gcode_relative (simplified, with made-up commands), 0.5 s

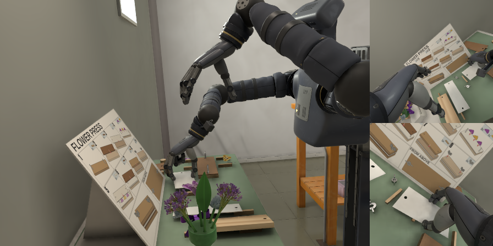R 554 99 34, 0 10 -99, 99 14 1, 52, tips 15 14 125, 23 80 125, 7 83 125, -10 40 60, -21 40 54. L 456 301 321, 0 0 -100, -100 0 0, 96, tips 15 12 123, 21 -106 124, 4 -106 125, -13 -107 122, -28 -104 102. Base. Camera 486 1054 423, 5 -98 -21, -100 -3 -8

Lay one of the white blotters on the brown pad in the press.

T1 G91 G1 X0.0 Y-0.3 Z34.4 A0.0 B0.0 C0.0 S37.5
T1 M100 (little) -0.4 1.0 -0.6
